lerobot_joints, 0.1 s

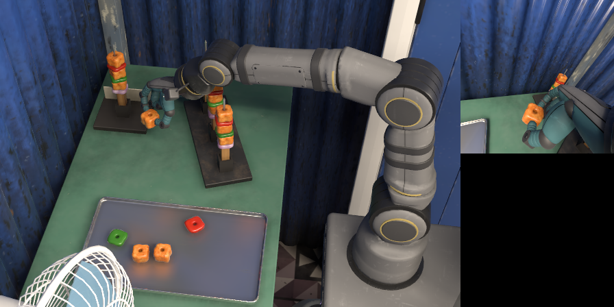R joints 5 1 -10 103 -2 33 41, 533 -101 947, 29 29 -91, 70 -71 0, 14, tips 14 21 91, 14 57 92, 6 37 53. Torso joints 369. Base. Camera 260 753 1814, 10 -67 -74, -99 -14 0
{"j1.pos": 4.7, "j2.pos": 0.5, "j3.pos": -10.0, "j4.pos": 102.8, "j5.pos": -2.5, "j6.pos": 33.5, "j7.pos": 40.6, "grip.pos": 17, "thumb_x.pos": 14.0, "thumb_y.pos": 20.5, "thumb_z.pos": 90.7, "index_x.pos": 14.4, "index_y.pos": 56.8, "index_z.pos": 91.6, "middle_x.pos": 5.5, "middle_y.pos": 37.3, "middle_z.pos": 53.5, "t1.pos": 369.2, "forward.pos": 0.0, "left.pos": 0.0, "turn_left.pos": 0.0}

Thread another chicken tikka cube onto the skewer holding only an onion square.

{"j1.pos": 8.0, "j2.pos": -0.8, "j3.pos": -13.2, "j4.pos": 99.9, "j5.pos": -7.8, "j6.pos": 38.2, "j7.pos": 47.0, "grip.pos": 0, "thumb_x.pos": 13.9, "thumb_y.pos": 23.8, "thumb_z.pos": 89.5, "index_x.pos": 14.7, "index_y.pos": 52.1, "index_z.pos": 90.4, "middle_x.pos": 5.6, "middle_y.pos": 37.4, "middle_z.pos": 53.5, "t1.pos": 369.3, "forward.pos": 0.1, "left.pos": 0.0, "turn_left.pos": 0.0}
